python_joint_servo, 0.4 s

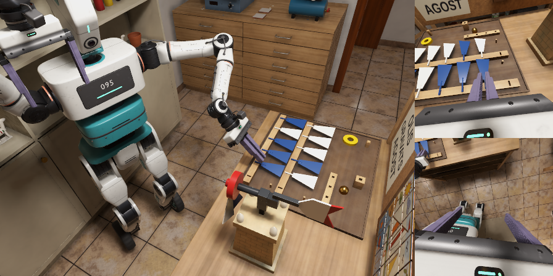R joints 166 23 -124 74 -27 115 -136, 331 -171 517, 0 0 -100, 0 -100 0, 128. L joints 95 56 -116 108 36 -62 93, 598 335 67, 67 22 -70, 32 -95 0, 9. Torso joints 378. Base. Camera 1048 -259 888, -58 44 -69, 66 75 -8
right.servo_j([2.892, 0.402, -2.158, 1.286, -0.477, 2.006, -2.381])
right.gripper.move(0.128)
left.servo_j([1.655, 0.973, -2.017, 1.891, 0.629, -1.083, 1.629])
left.gripper.move(0.009)
torso.move(0.378)
base.move(0.000, 0.000, 0.000)

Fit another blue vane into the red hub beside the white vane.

left.servo_j([1.645, 0.966, -2.017, 1.887, 0.622, -1.084, 1.639])
left.gripper.move(0.015)
